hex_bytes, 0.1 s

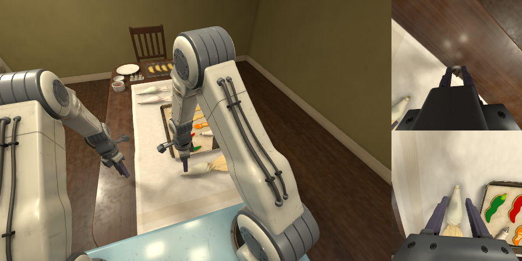R -50 637 403, 0 100 0, -27 0 96, 42. L -319 673 378, 11 99 -10, -88 14 45, 23. Camera 731, 0 72 69, 100 0 0

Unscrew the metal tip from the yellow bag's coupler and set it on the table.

8008008008008008007A180E82B83B7977F58BFBE0
